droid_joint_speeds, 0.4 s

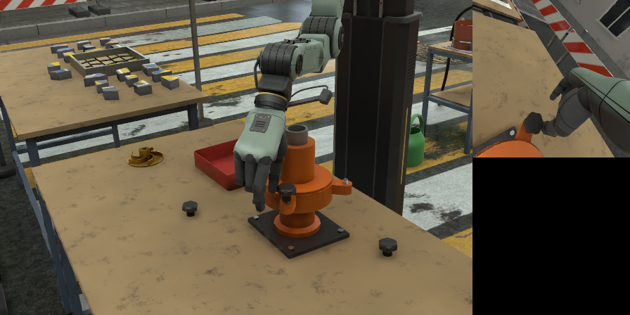R joints -20 37 63 -4 -64 6, 774 265 944, 0 0 -100, 97 26 0, 36, tips 13 17 148, 20 91 150, 7 52 89, -13 49 80. Torso joints 734. Base. Camera 1483 854 1440, -66 -63 -41, -67 74 -5

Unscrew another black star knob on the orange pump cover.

[-0.12, 0.01, -0.02, -0.08, 0.00, 0.14, 0.77, 0.012, 0.008, 0.000, 0.000, 0.000, 0.000, 0.000, 0.000, 0.000, 0.000, 0.000, 0.000, 0.000, 0.000, 0.000, 0.003]
